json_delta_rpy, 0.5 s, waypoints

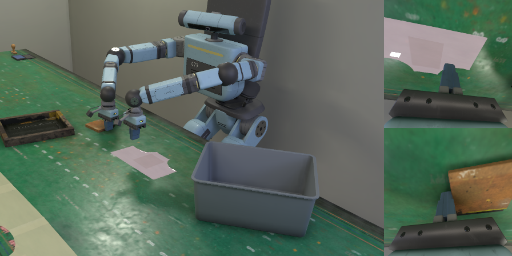R 706 -59 17, 1 0 -100, 14 -99 0, 0. L 764 248 101, 0 0 -100, 2 -100 0, 0. Camera 1737 1650 896, -62 -67 -40, -74 67 5

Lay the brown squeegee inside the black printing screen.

{"right": {"position": {"x": -10.8, "y": -78.3, "z": -0.9}, "rotation": {"roll": 0.0, "pitch": 0.3, "yaw": 17.6}}, "left": {"position": {"x": 0.1, "y": -0.1, "z": 0.3}}}
